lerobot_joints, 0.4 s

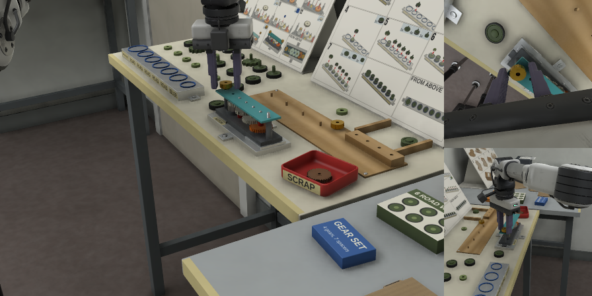R joints -76 105 91 115 77 82 -109, 661 135 77, 0 -1 -100, 95 -32 1, 34. Torso joints 567. Camera 478 -1053 508, 13 89 -43, 98 -17 -6
{"j1.pos": -76.3, "j2.pos": 104.8, "j3.pos": 91.2, "j4.pos": 115.3, "j5.pos": 76.9, "j6.pos": 82.3, "j7.pos": -109.1, "grip.pos": 31, "t1.pos": 566.8}

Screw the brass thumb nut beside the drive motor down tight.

{"j1.pos": -76.1, "j2.pos": 108.9, "j3.pos": 93.9, "j4.pos": 115.4, "j5.pos": 74.2, "j6.pos": 78.3, "j7.pos": -157.6, "grip.pos": 13, "t1.pos": 566.9}
